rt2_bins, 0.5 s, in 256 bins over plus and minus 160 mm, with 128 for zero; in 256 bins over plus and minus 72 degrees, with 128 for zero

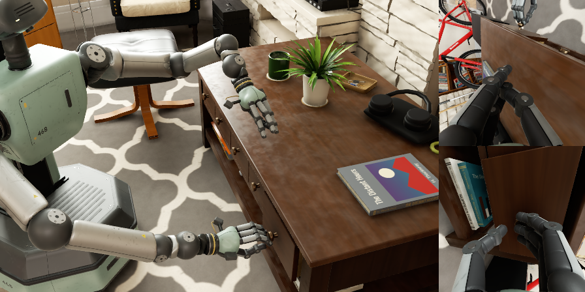R 768 92 51, 68 68 -27, 19 19 96, 11, tips 0 -18 145, 23 17 147, 0 12 146, -23 16 147. L 667 334 269, 68 -41 -61, -52 31 -79, 0, tips 0 -26 136, 23 -9 155, 0 -33 156, -23 -9 156. Camera 1118 -748 1055, -40 70 -59, 88 48 -3

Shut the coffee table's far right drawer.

0 143 144 128 128 128 128 185 128 128 128 128 128 128 128 132 128 128 128 128 128 128 128 128 128 128 255 128 129 129 128 128 128 128 128 129 128 128 128
